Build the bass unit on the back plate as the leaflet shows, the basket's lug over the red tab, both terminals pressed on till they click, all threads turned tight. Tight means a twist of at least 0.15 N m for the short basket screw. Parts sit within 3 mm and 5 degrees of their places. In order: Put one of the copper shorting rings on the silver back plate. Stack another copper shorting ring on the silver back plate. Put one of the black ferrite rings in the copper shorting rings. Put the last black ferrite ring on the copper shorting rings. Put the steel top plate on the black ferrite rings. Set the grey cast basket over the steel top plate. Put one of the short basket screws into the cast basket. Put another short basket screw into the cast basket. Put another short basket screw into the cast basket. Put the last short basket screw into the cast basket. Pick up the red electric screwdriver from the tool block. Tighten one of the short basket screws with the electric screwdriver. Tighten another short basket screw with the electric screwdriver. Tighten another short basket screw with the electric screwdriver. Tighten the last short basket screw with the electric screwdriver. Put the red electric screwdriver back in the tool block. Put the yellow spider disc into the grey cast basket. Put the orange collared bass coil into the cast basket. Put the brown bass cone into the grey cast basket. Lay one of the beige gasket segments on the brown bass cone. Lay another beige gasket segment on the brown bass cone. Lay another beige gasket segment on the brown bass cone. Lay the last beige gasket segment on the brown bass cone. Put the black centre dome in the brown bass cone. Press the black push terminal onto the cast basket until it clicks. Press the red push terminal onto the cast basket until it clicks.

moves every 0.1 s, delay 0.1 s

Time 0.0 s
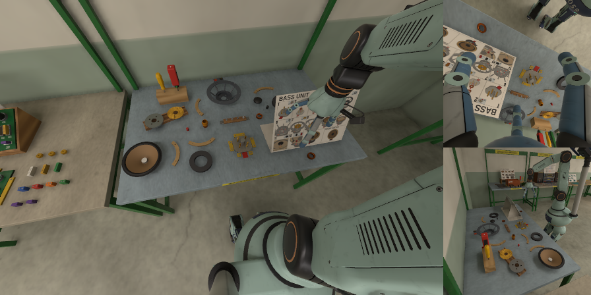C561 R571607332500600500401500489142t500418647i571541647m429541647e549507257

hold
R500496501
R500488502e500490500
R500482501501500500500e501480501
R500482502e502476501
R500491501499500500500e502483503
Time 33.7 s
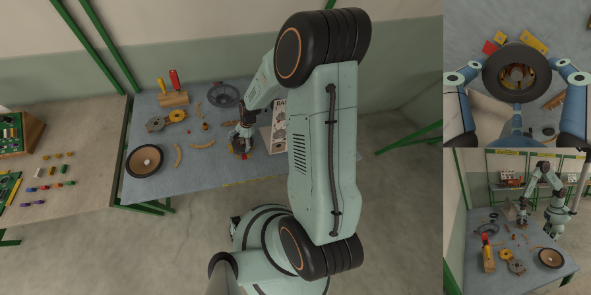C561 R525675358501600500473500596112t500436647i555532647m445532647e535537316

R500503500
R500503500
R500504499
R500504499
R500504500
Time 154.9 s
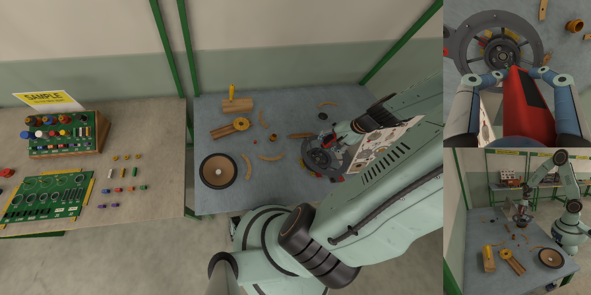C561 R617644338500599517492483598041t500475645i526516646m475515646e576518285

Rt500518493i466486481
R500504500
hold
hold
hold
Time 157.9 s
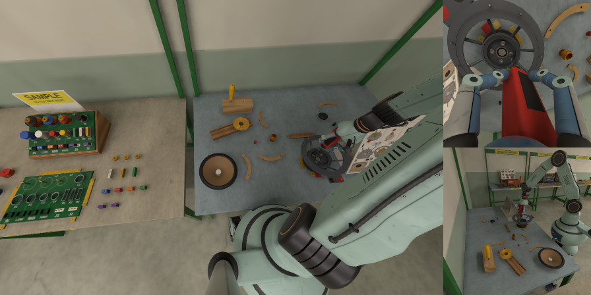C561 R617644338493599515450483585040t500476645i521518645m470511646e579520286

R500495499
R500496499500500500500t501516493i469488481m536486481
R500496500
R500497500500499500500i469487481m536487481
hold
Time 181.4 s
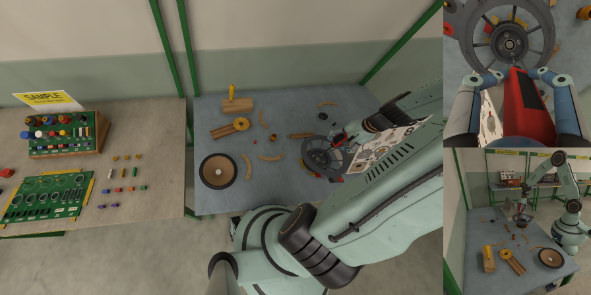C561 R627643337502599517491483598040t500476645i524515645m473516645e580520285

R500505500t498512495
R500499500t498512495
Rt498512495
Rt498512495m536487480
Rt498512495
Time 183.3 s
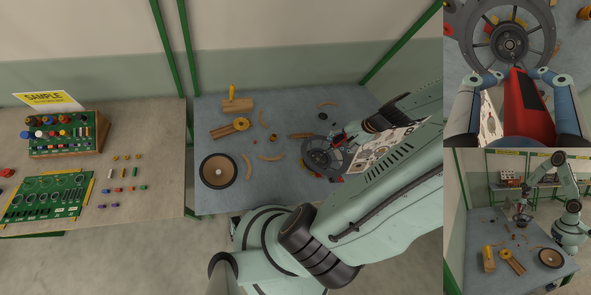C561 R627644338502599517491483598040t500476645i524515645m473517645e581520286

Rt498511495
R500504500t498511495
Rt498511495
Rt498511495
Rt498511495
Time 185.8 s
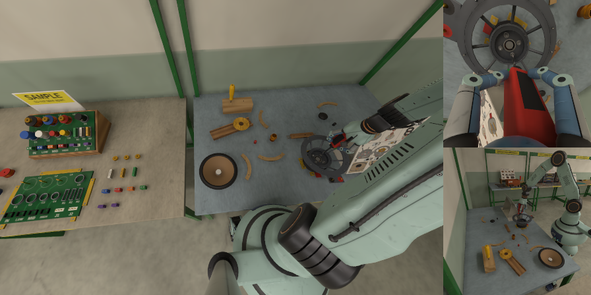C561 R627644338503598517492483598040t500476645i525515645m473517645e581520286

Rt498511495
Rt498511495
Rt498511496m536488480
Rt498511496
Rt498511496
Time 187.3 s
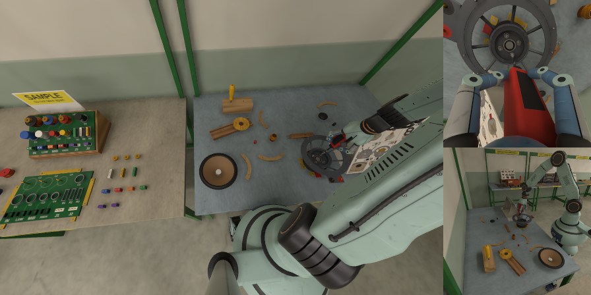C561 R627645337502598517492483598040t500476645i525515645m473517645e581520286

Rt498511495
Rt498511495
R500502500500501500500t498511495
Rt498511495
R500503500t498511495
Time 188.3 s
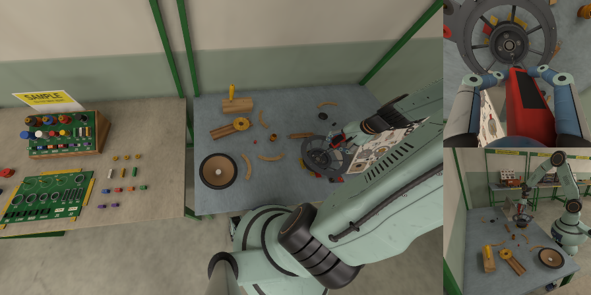C561 R627645337502598517493483598040t500477645i527513645m476520645e581520286

Rt499511495i464498484m534477477
Rt499512495i462500484m531475478
Rt499512495i460502484m528473478
Rt499512495m527473479
R500499499501499499500
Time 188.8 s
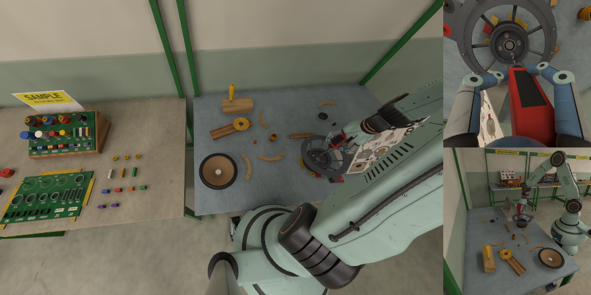C561 R627645337502599517491483598041t500477645i531509645m481524645e581520286

R500499499501493500500t499513495m527472478
R501499499501489500500t499513494i460502484m527472478
R501499499500488500500t499513494i461502484m525473480
R501499499500488499500
R502499499501487499500
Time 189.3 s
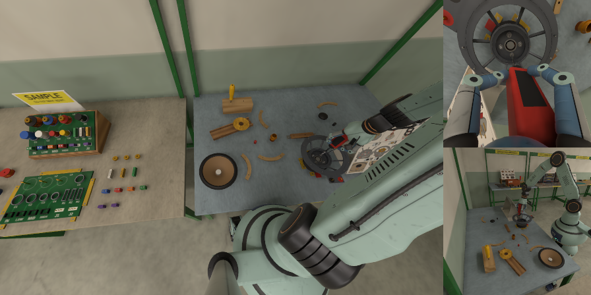C561 R627645337499599517472483595040t500477645i528513645m476519645e582521286

R502499499501487500500
R502499500500487500500t499515494i467496485
R501498500500491500500
R500498500500496500500t499514494m533482480
R500497500t499514494i470493485m534484480
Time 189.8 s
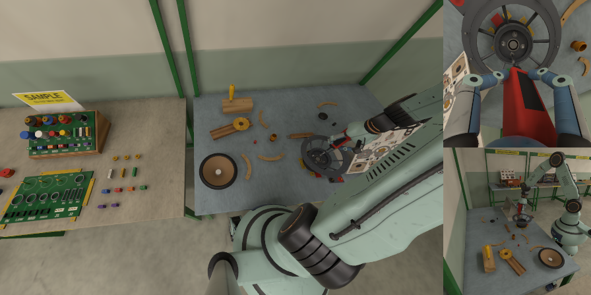C561 R627645337495598517452483586040t500476645i523516645m471513645e583522286

R500495500t499514494
R500493500t499514494m535484480
R500493499
hold
R500499500t499514494i471492485m535485480
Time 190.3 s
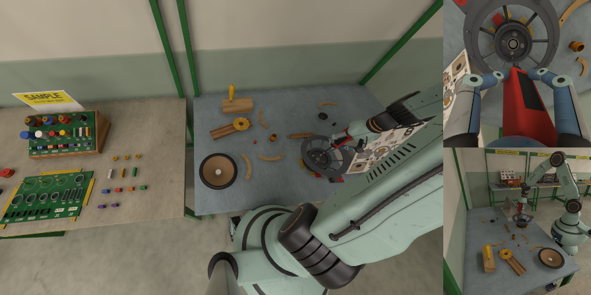C561 R627642337495598517452483586040t500476645i523516645m471514645e582521286

R500499500t499514494m536485480
Rt499514494m536486480
Rt499513494
R499494500t499513494i471491485
R500486500t499513494
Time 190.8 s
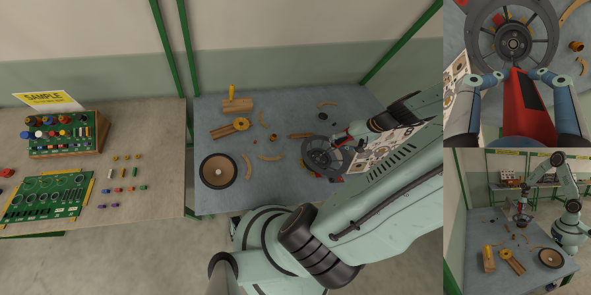C561 R627642337495598517452483586040t500476645i523516645m472514645e582521285

R500476500t499513495m536486480
R500467500t498513495
R498467501t498513495
R496474503500501500500t498513494m536486480
R489482511t498513494
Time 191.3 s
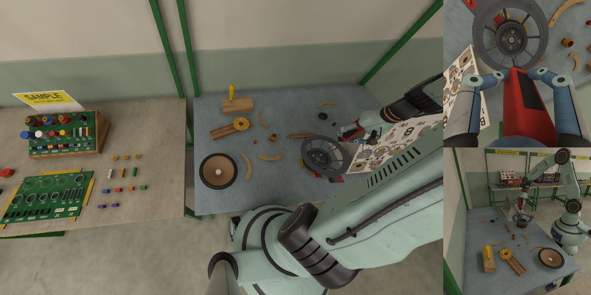C561 R626627338495598517453483586040t500476645i523516645m472515645e576516280

R480487521500502500500t498513495
R471491529500503500500t498513495m536487480
R466494534500504500500t498513495
R464496537500504500500t498513495
R464497537500504501500t498512495
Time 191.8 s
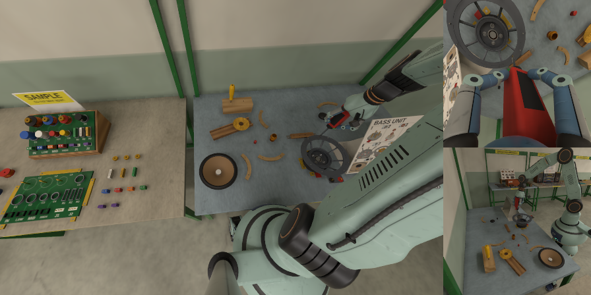C561 R611623354497599517458484589040t500477645i523516645m472515645e569515283

R464498537501504501500t498512495m536487480
R463499537501505500500t498512495
R463499537501505500500t498512495
R463500537501505501500t498512495
R463501537501505501500t498512495
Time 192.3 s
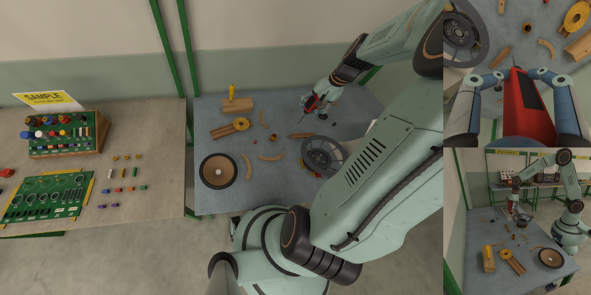C561 R590623374498599517466483593040t500476645i524515645m472515645e563519293

R464502537501505500500t498512495m537487480
R464502537501505500500t498512495
R463502537501505500500t498512495i470492485
R463503537501505501500t498512495
R464504537500505501500t498512495
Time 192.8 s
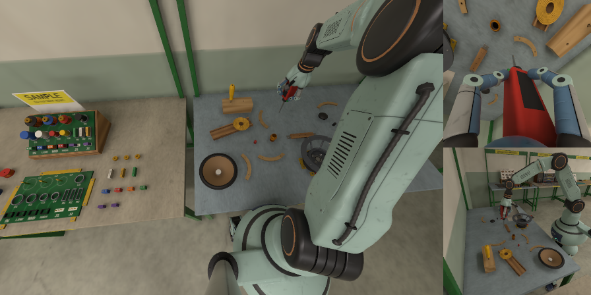C561 R570624395500598517476483595040t500477645i524515646m472516645e557527306

R464504536500505500500t498512495
R463504537501505500500t498512495i469492484m537487480
R463505537502505500500t498512495
R464507537501504500500t498512495
R465508536501504500500t498512495m537488480
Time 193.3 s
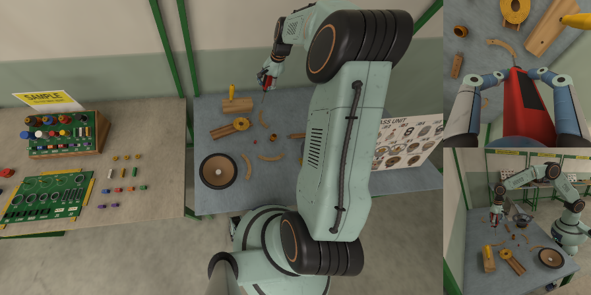C561 R550627415501599517484483597040t500477645i524515646m472516645e549542321

R465510536501504500500t498512495
R468511533501504501500t498512495
R471514529501503501500t498511495
R480514521501502500500t498511495
R490514511t498511495
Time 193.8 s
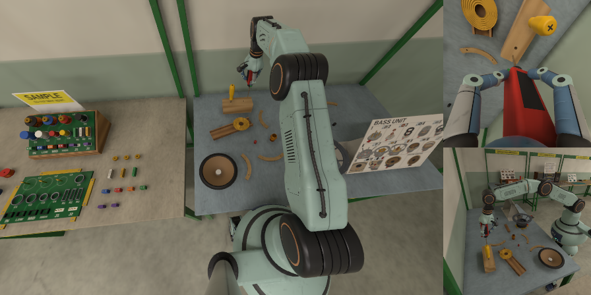C561 R534635431502599517491484598040t500477645i524515646m473516645e541566334

R497509504t498511495
R499503501t498511495
Rt498511495
Rt498511495
Rt498511495i469491484
R500499499t498511495
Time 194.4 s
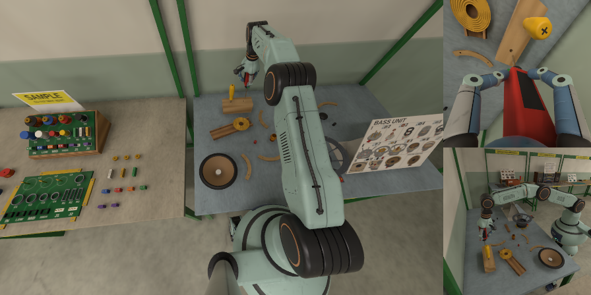C561 R533638432502598518491483598040t500477645i524515646m473516645e540568335

R498501497t498511495
R497503496t498511495
R497503496t498511495m537488480
R498503497t498511495
R499505498t498511495
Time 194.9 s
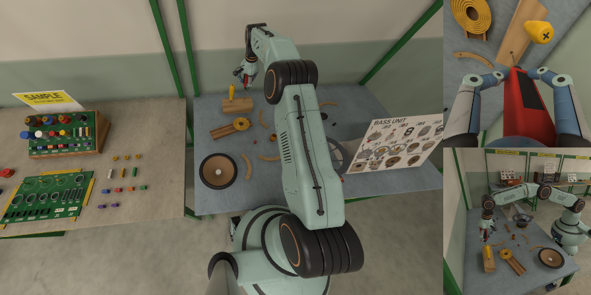C561 R531639431502598518491483598040t500476645i524515646m473516645e540566334

R499506499t498511496
R500506500t498511496
R500508500t498511496
R500513500t498511495
R500516500t498511495
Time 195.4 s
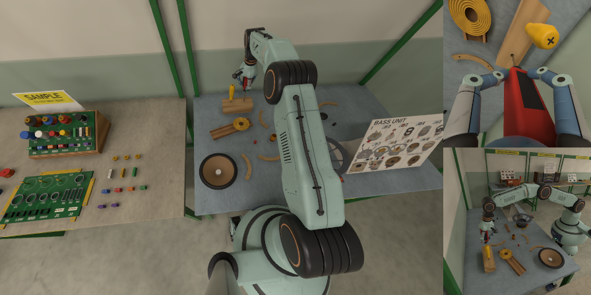C561 R531643431502598518491482598040t500476645i524515645m473516645e540567335

R500524500499500501500t498511495m537488480
R500532501t500520490i471484484m530480484
R501535502
R500514501
R500508498m531483484
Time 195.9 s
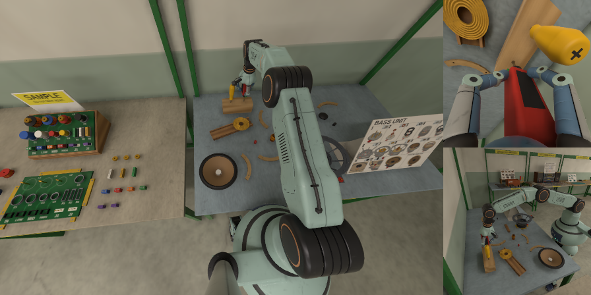C561 R531653430502599517491484598039t500476645i525513645m474515645e540571335

R500505500
hold
hold
Rt500520490i472487485m530484484
R499500500500500500500t500510496i486493494m515492494
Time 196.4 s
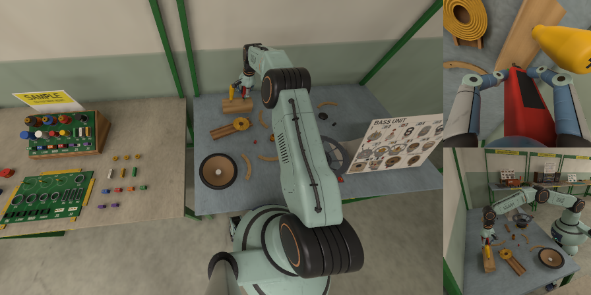C561 R531656431502599517491483598039t500476645i525513645m474516645e540572336

Rt500499500i500500501m500500501
Rt500498500i502501500m498501500
Rt500496500i503502500m497502500
Rt500486501i510507500m491506500
Rt500483501i510508500m489507500
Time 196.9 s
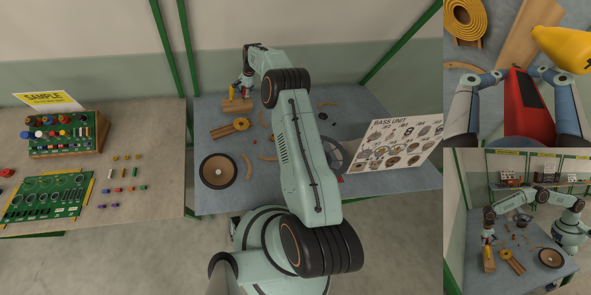C561 R531656431502599517491483598050t500470645i530515646m469518646e540572337

Rt500488501i507505500m492504500
Rm498500500
hold
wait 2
R500489500
R500477500
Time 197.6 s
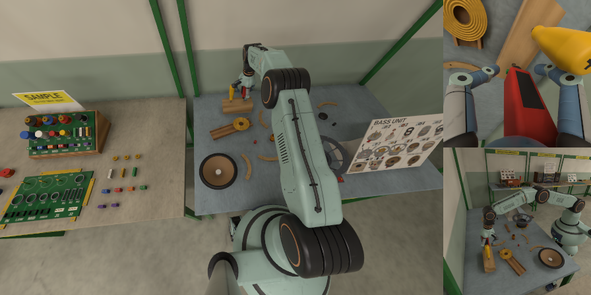C561 R531656431502599517491483598068t500458646i536520646m463521646e540572336

R500463500
R500455499
R500452500
R500457499t500493500i505504500m495503500
R500467496499501500500t500482500i516510500m485509500
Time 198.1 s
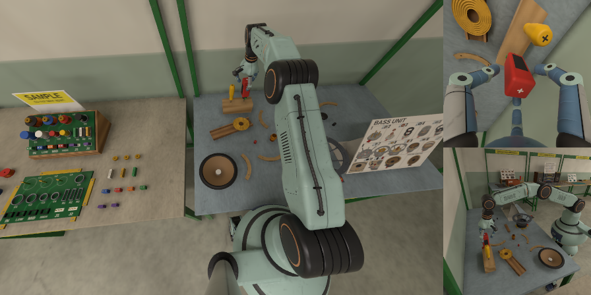C561 R531634431502598517491483598068t500458646i537520646m463521646e540564334

R499477491t500477500i520512500m480512500
R497490480498501500500i516509500
R495500469497502500500
R494513461497504500500i503502500m497502500
R494525459496504501500
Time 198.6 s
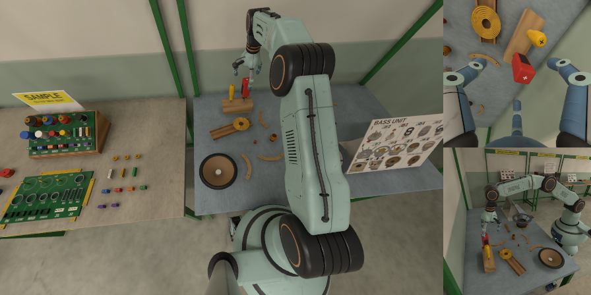C561 R529627420502599514494486599115t500435646i556532646m443533646e539548325

R495535464495504501500
R496542470495505501500
R496547477496505501500
R497549481496504501500
R498551486495504501500
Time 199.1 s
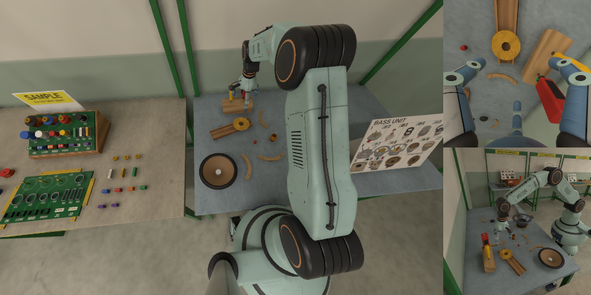C561 R527649403501600507503493600116t500434646i557533646m443533647e538546324

R499551491496504501500
R499549495497504501500
R500544497498503501500
R500533499
R500522499499501500500
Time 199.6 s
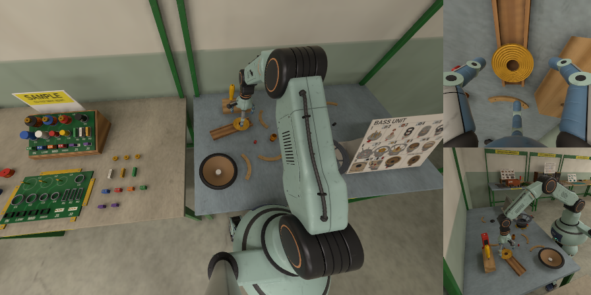C561 R526675399500600500509500600116t500434646i557533646m443533647e537560331

R500511499
hold
hold
hold
R501507496
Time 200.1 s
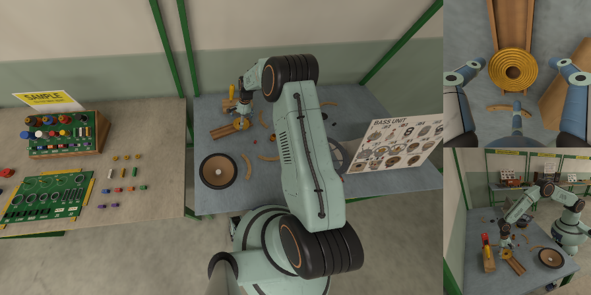C561 R526679399500600500510500599116t500434646i557533646m443533647e537562332

R501514493
R501514494
R500511498
R500506500
R500502500
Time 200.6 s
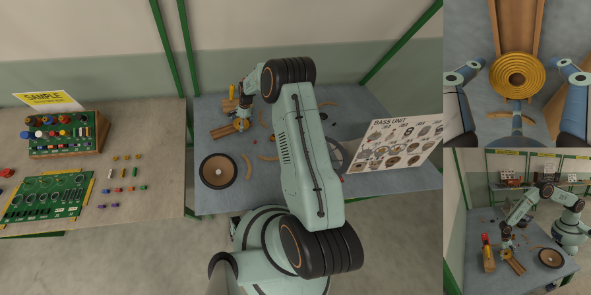C561 R527685396500600500510500599116t500434646i557533646m443533647e537564333

hold
Rt500508500i495497500m504498500
hold
Rt500506500m504498500
Rt500501500i495497500m504497500
Ri495497500m504497500
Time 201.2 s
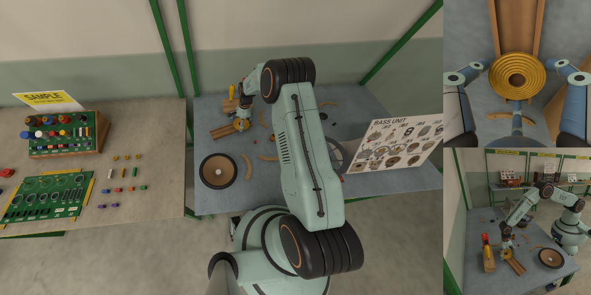C561 R527685396500600500510500599104t500441646i552530646m447531647e537564333

Ri495497500m504497500
Rt500502500i495497500m505498500
Rt500503500i495497500m505498500
Rt500501500i499500500m501500500
Rt500503500i495497500m505497500
Rt500505500i492495500m508495500
hold
Rt500507500i491495500m509495500
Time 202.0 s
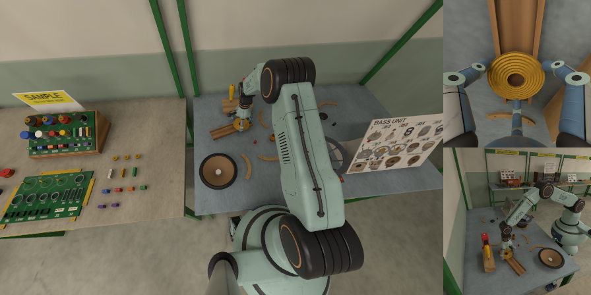C561 R527685396500600500510500599096t500442646i547527647m451528646e537564333

hold
Ri492496500
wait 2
R500493500
R502485499
R509478494
R518474488
R528472481
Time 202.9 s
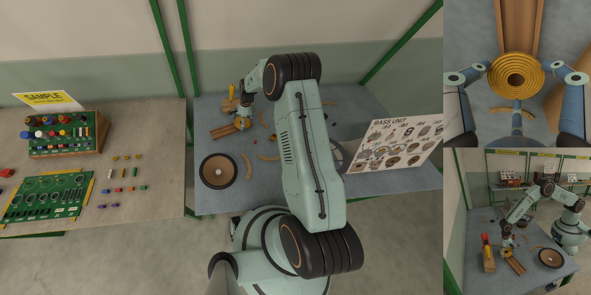C561 R530678395500600500510500599096t500442646i547527647m451528646e539556329

R536474476
R541477474500501500500
R543479472
R542482472499501500500
R544483471
